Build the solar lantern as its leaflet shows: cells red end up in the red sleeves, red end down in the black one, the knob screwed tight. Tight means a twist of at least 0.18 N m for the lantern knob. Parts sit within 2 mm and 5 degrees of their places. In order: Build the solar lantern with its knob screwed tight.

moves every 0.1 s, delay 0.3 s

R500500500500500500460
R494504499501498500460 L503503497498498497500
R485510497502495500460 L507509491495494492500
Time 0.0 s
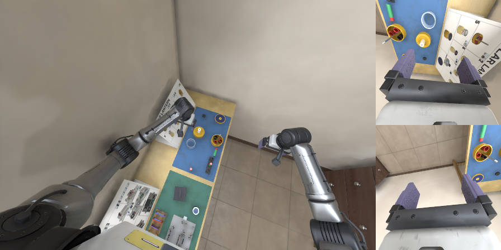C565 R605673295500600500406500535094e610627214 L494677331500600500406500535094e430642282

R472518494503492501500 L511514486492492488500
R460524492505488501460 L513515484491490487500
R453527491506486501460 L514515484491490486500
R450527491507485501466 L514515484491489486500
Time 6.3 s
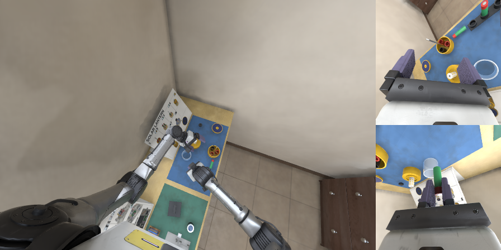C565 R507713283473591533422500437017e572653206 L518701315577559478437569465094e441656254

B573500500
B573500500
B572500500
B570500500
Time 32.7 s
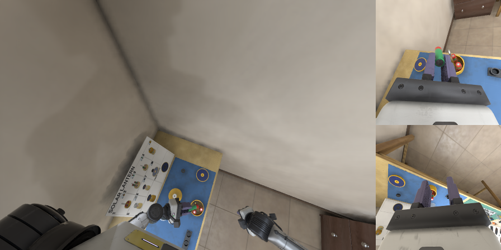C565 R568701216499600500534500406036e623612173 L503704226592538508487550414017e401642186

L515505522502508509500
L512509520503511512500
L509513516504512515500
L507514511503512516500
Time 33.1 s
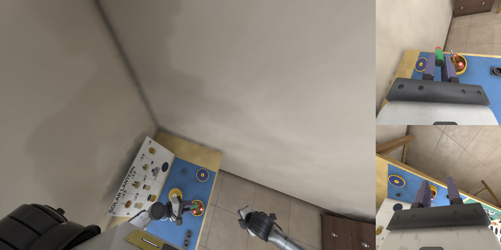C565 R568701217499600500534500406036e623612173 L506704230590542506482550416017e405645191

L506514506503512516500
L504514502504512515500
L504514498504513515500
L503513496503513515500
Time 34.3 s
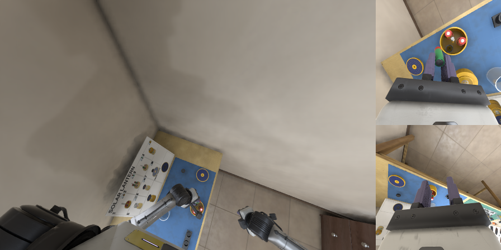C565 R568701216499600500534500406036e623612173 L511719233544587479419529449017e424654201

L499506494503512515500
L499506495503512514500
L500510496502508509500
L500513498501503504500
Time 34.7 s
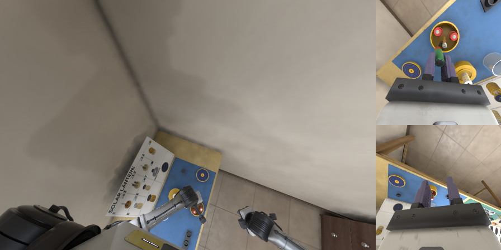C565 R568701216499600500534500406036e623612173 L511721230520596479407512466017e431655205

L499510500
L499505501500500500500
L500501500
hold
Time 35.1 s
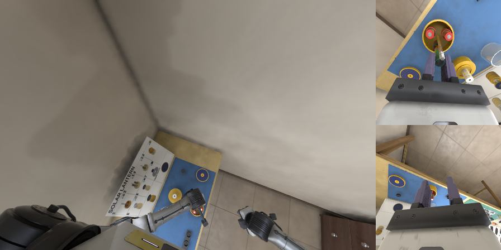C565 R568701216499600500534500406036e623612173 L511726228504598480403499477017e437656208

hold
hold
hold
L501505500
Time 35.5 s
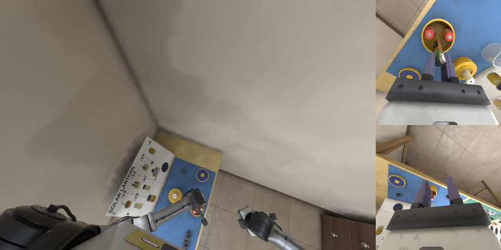C565 R568701216499600500534500406036e623612173 L511727228504598480403500477017e437656208

L502509500
L502513500499501499500
L501514500
L500517500500500500500
L500517500
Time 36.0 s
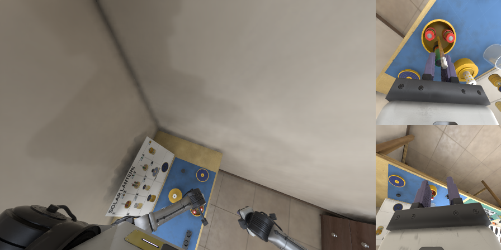C565 R568701216499600500534500406036e623612173 L511730228504598480403500477017e438656209

L500515500
L500511500
L500506500
L500502500
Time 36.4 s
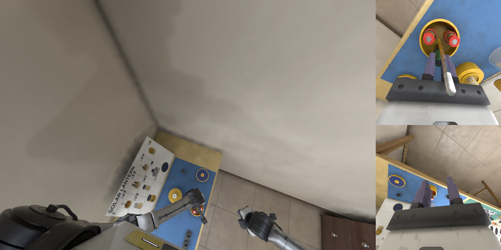C565 R568701216499600500534500406036e623612173 L511736228504598480403500477017e440656211

hold
hold
L500501500500500500515
L500500500500500500511
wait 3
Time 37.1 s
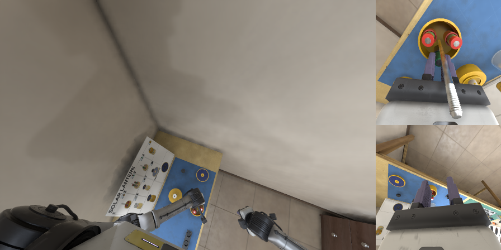C565 R568701216499600500534500406036e623612173 L511738228504598479403500477017e441657211

hold
L499492502
L499484504500500500520
L496477506501498500500
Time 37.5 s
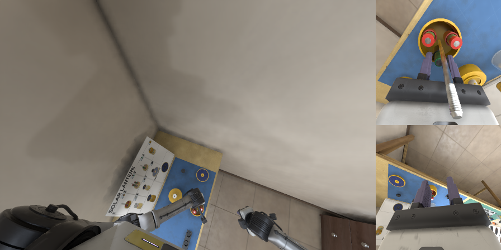C565 R568701216499600500534500406036e623612173 L511738228504598480403500477028e441657211

L491474507503496501500
L479476508505493502500e475498490
L466482510506491503500e467497489
L456490511507490503500e462495487
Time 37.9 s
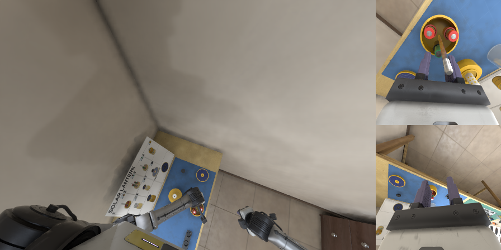C565 R568701216499600500534500406036e623612173 L510730231505598481403500475042e437656209

L452496510508489503500e462493486
L454501509508489503500e465492488
L459504509507491503500
L470504507505493502500
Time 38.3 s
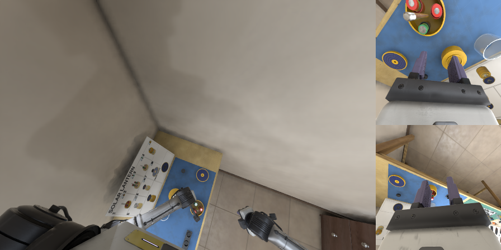C565 R568701216499600500534500406036e623612173 L496724234503599490407499464048e426655205

L481503504503495501500
L490501502
L496501501
hold
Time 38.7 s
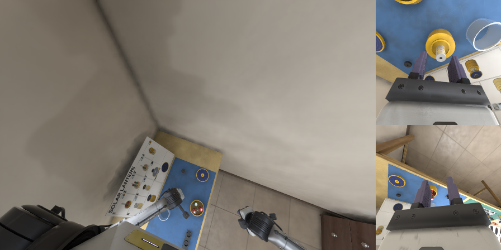C565 R568701216499600500534500406036e623612173 L480726238501600499412500452048e413652200

hold
hold
hold
hold
L500509500
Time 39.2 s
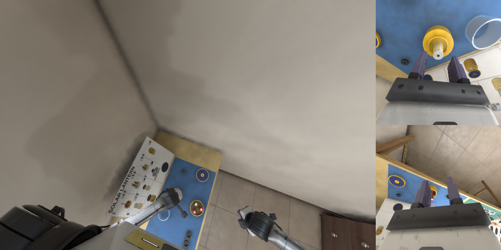C565 R568701216499600500534500406036e623612173 L479726238500600500413500451048e412651200

L500518500501500501500
L500523500
L501521500500500500460
L500515501500500500460
L500508501500500500460
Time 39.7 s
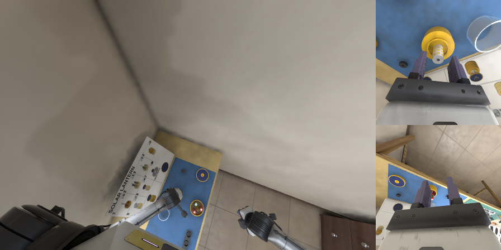C565 R568701216499600500534500406036e623612173 L479731238499600500413500451048e414652201

hold
hold
L500500500500500500460
hold
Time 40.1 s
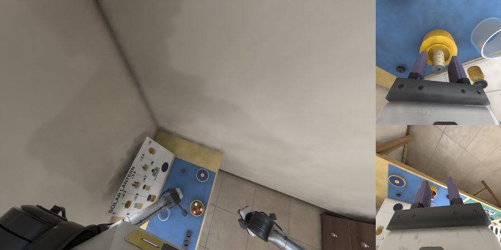C565 R568701216499600500534500406036e623612173 L479736238499600500413500451044e416653202

hold
hold
L500491499
L501479499500501500500e491497498
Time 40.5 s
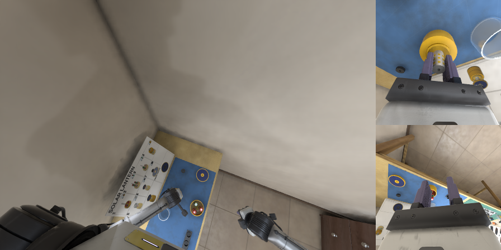C565 R568701216499600500534500406036e623612173 L479736238499600500413500451023e416653202

L503465498500504500500
L507456497500507500500
L514452494500508500500
L519452491500508500500
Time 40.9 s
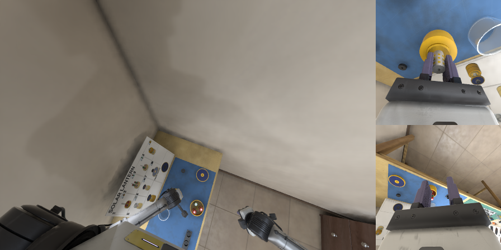C565 R568701216499600500534500406036e623612173 L480728238500600500412500453023e413652201

L525455489500508500500e511501496
L529458486500508500500e517503497
L533461485500508500500
L536465482499508500500
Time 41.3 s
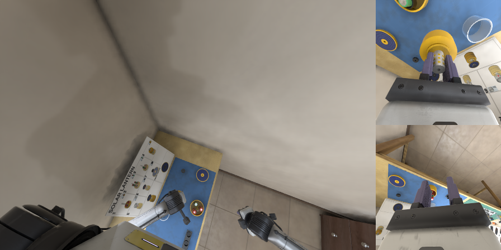C565 R568702216499600500534500406036e623612173 L485711235500600500407500462023e413651199

L539472481500508501500
L541478481500508500500
L536491483500507500500
L528504486500505500500e522501503
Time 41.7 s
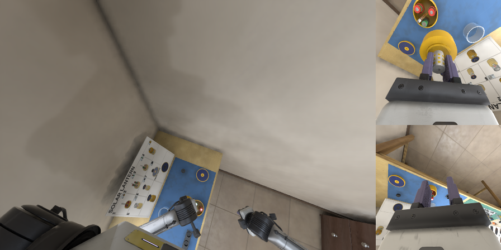C565 R568701216499600500534500406036e623612173 L499696228500600500404500473023e422652197

L516519492500504500500
L507526497
L501526499
L500519500
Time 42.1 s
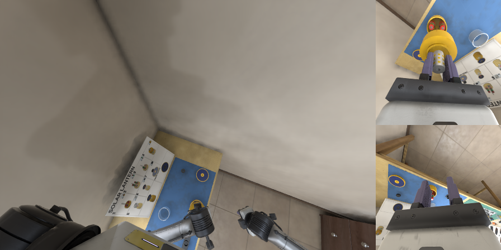C565 R568701216499600500534500406036e623612173 L513694221499600501402499482023e435653196

L500511500
hold
L500501500500501500500
L500500500
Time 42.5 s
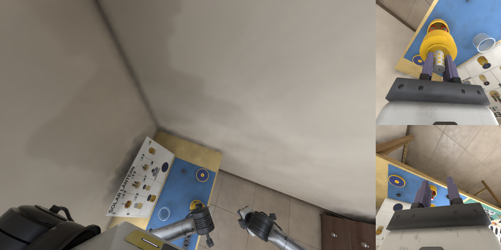C565 R568702216499600500534500406036e623612173 L514703221499600500401500483023e436653198

hold
hold
hold
L499503500499499500500
L499507501
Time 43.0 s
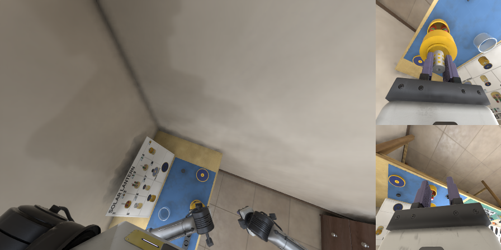C565 R568702216499600500534500406036e623613173 L514704221499600500401500484023e435654198

L499512501499500499500
L500517501
L499526500500500500500
L500533500e502503508
L500536500e504503510
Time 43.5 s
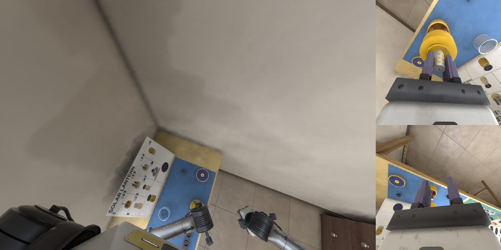C565 R568702216499600500534500406036e623612173 L514707221500600499401500484023e435654199

L500533500e505503509
L500525499
L500516500
L500507500
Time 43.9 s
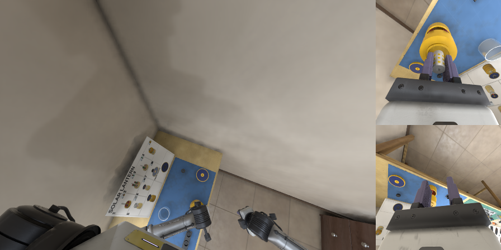C565 R568701216499600500534500406036e623612173 L513721221500600499401500484023e437655202

L500502500
hold
hold
L500500500500500500517
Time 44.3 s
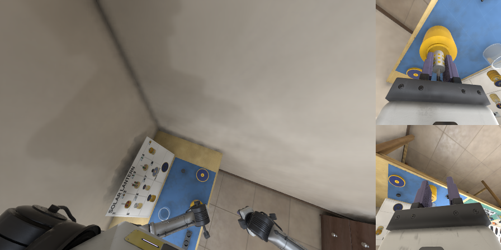C565 R568701216499600500534500406036e623612173 L513727221500600500401500484023e438655203

hold
hold
hold
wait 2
L500490500
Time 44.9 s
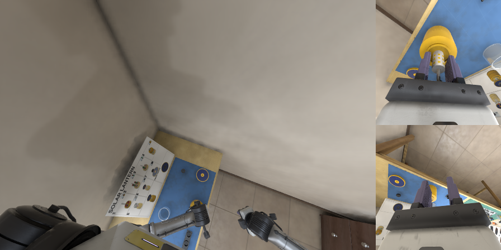C565 R568701216499600500534500406036e623612173 L513727221500600500401500484040e438655203

L499479500500499500540
L495469499500496500540
L487464498500491500540
L473466496500487500540
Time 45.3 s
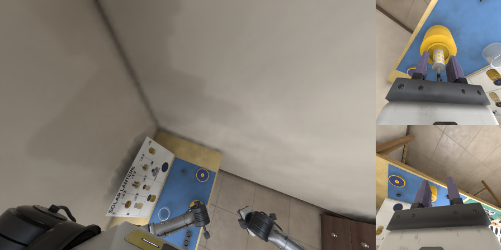C565 R568701216499600500534500406036e623612173 L513723221500600500401500483040e437655202

L459473494500485500540e463489478
L450486492500484501537e456487479
L447497492500483501500e455484479
L447510491500483501500e457483481
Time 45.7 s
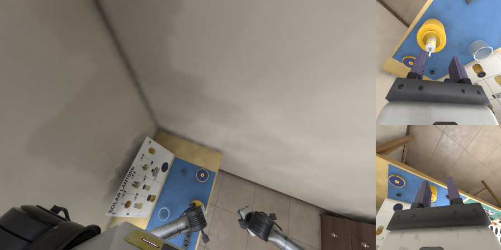C565 R568701216499600500534500406036e623612173 L503709220501600499405500468060e427651194

L449519492500484500500
L453528493500484500500
L458533493500484500500
L465537494500484501500
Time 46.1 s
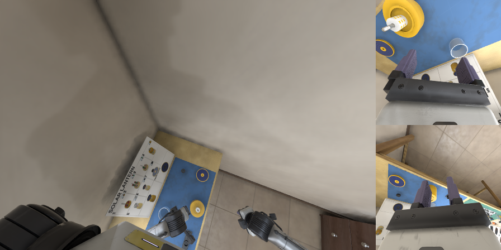C565 R568702216499600500534500406036e623612173 L482712216500600499416500446088e409645186

L471538495500485501500e492495498
L481530497501489500500
L488520498501493500500
L494510499
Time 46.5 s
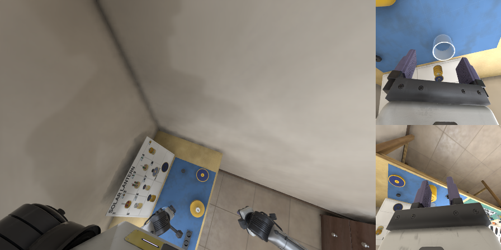C565 R568701216499600500534500406036e623612173 L467727214500600499430499428088e403641183

L498504500
L500501500500500500500
hold
hold
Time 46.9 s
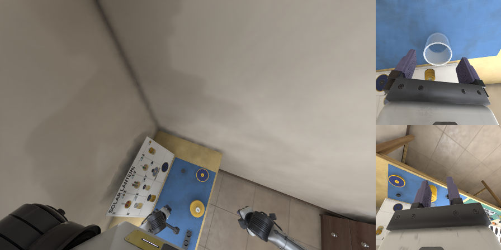C565 R568702216499600500534500406036e623613173 L463732213500600500435500424088e403641183

hold
hold
L500509501
L500519501
L500524501
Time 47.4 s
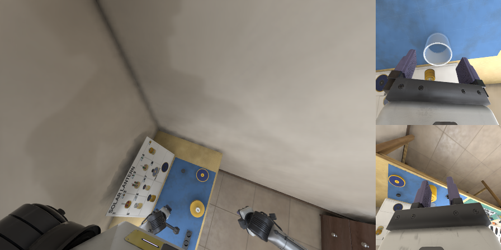C565 R568702216499600500534500406036e623613173 L464732213500600500435500424088e403641183

L500521500500500500468
L500515500
L500508500
L500503500
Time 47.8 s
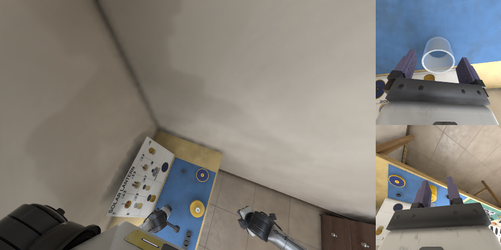C565 R568702216499600500534500406036e623613173 L464740214500600500435500424088e405643185

hold
hold
hold
hold
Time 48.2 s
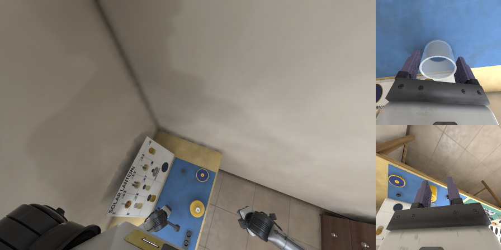C565 R568702216499600500534500406036e623613173 L464743214500600500435500424069e407644186

hold
L500490500500501500500
L502478500500504500500e488495498
L510466501500510500500
L520459504500515500500
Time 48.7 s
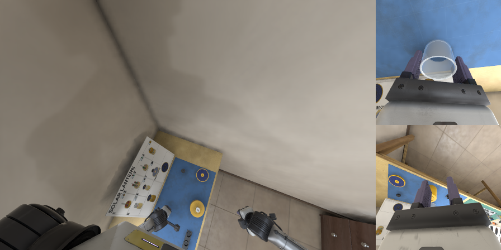C565 R568702216499600500534500406036e623613173 L464742214500600500434500425065e407644186

L530457505500518500500
L535460506500519500500e508508508
L538463506500519500500e515511512
L540464507500520500500
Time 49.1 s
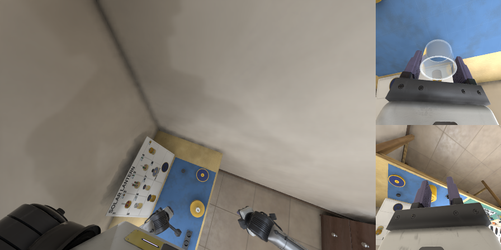C565 R568702216499600500534500406036e623612173 L471726215500600500421500438065e404643186

L543466507500520500500
L543468507500519500500
L545471507499519500500
L546474507499519500500e538514520
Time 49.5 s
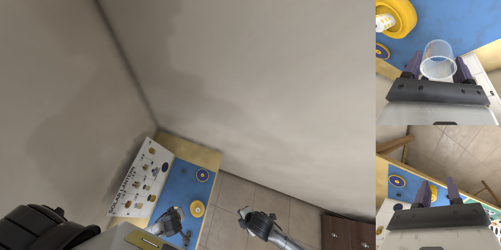C565 R568702216499600500534500406036e623612173 L485713217500600500409500459065e409646189

L545481507500517500500e538513521
L540490507500515500500
L528507504500512500500
L516522502500509499500
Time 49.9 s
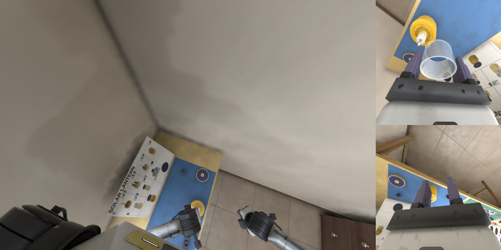C565 R568702216499600500534500406036e623613173 L503701220500600500401500486065e423652196

L505536501
L500541500
L499535500
L500523500
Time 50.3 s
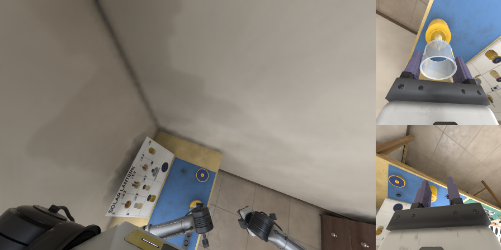C565 R568701216499600500534500406036e623612173 L514705221500600500400500501065e434655202

L500512500
hold
hold
L500500500
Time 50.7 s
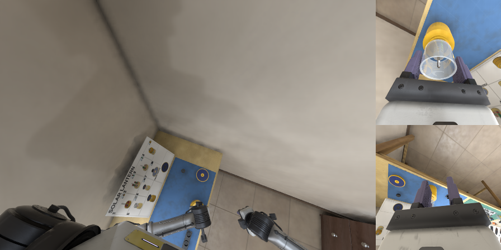C565 R568701216499600500534500406036e623612173 L514718222500600500400500501065e435655204

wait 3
L500505499
L500510499
L500512499500500501500
L499510500
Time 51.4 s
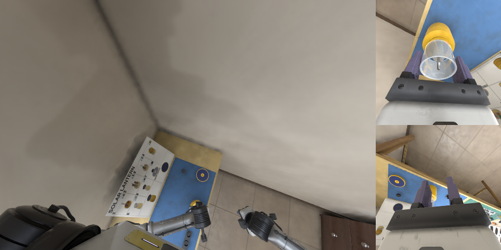C565 R568701216499600500534500406036e623612173 L514719221500600500400500501065e435655205

L500507500e500501506
L499505500e499501505
L500503501
hold
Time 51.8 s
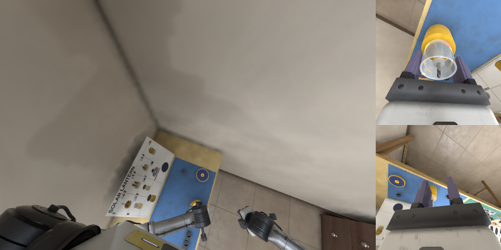C565 R568701216499600500534500406036e623612173 L514723221500600500400500501065e436656206

L500501500
hold
L500501500500501500515
hold
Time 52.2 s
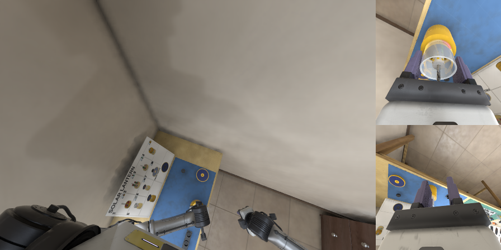C565 R568702216499600500534500406036e623612173 L514724221500600500400500501065e437656206

L500500500
hold
hold
hold
hold
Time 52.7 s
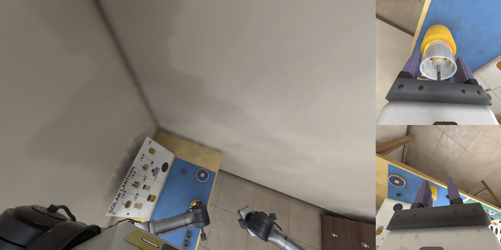C565 R568702216499600500534500406036e623612173 L514724221500600500400500502079e436656206

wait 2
L500489500
L500479501500501500514
L501474504500506500500
L502476509500513500500
L505484519500518500500
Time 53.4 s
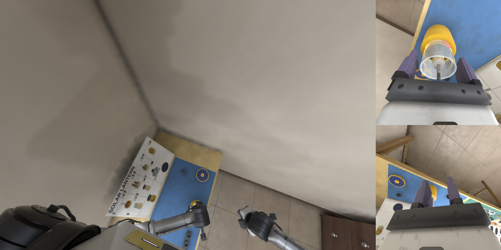C565 R568701216499600500534500406036e623612173 L514721221500600500400500502080e436656206

L506495526500520500500
L506505529500520500500
L506510528499520500500
L506512527499520500500
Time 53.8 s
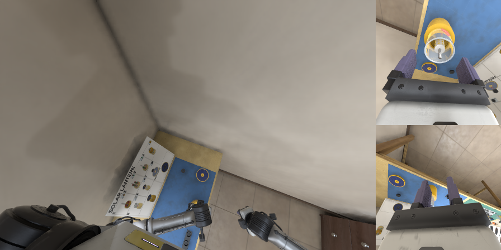C565 R568701216499600500534500406036e623612173 L514713225500600500402500518093e435656210

L507513527500520500500
L506515527500520500500e507500534
L506515526500520500500
L505516526500520500500
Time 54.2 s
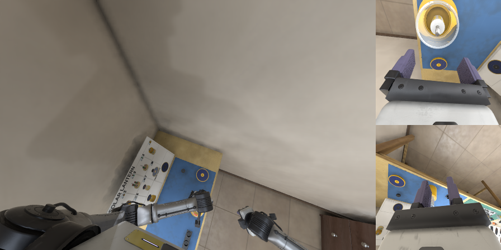C565 R568701216499600500534500406036e623612173 L517717238500600499413500549094e439658226

L506516524500520500500
L506517524500520499500
L506516525500520499500
L505517525500520500500
